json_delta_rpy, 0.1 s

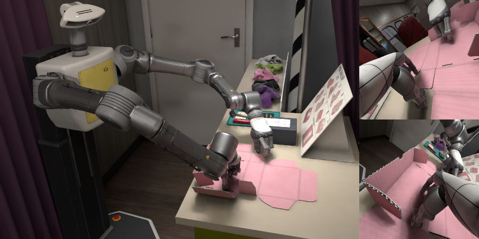R 672 -64 857, 0 1 -100, -8 100 1, 29, tips 14 19 122, 16 82 123, 7 47 80, -11 43 71. L 744 147 860, 15 -20 -97, -58 77 -25, 30, tips 15 -19 122, 16 -83 123, 7 -47 80, -11 -43 71. Base. Camera 995 -1055 1581, -41 81 -41, 91 42 -7

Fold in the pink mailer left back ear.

{"right": {"grip": 0.33}, "left": {"position": {"x": 0.0, "y": -2.6, "z": -0.5}}}
